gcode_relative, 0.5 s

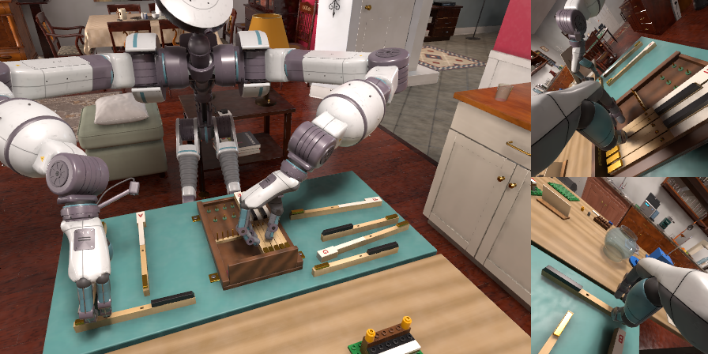R 909 -237 66, 7 -8 -99, 99 12 6, 21, tips 22 38 154, 30 79 155, 5 78 155. L 772 103 68, 17 -2 -99, -16 99 -5, 17, tips 20 -38 153, 30 -74 155, 6 -76 153. Base. Camera 1414 -12 651, -83 16 -54, 18 98 1

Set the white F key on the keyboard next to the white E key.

T1 G91 G1 X0.0 Y0.0 Z0.0 A0.0 B0.0 C0.0 S20.6
T2 G91 G1 X-25.8 Y33.3 Z29.3 A1.6 B-2.6 C-18.0 S20.4
T2 M100 (thumb) 0.1 -1.9 -0.4
T2 M100 (index) 0.2 -0.1 -0.6
T2 M100 (middle) 0.0 1.3 0.4
